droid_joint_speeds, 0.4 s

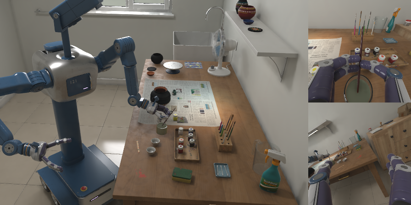R joints 143 69 104 53 -42 -34, 581 -312 174, 67 72 -14, 63 -67 -40, 126, tips 0 -75 146, 12 74 147, -12 74 147. L joints 131 -2 122 40 60 85, 608 346 128, 75 54 -39, 59 -81 0, 0, tips 0 9 130, 12 -6 132, -12 -8 130. Torso joints 642. Camera 1598 -669 1028, -65 58 -50, 66 75 1

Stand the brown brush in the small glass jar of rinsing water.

[-0.01, -0.01, -0.01, 0.01, -0.01, 0.00, 0.00, 0.000, 0.000, 0.000, 0.000, 0.000, 0.000, 0.000, 0.000, 0.000, -0.07, 0.00, -0.02, -0.01, 0.04, 0.04, 1.00, 0.000, 0.000, 0.000, 0.000, 0.000, 0.000, 0.000, 0.000, 0.000, 0.000]
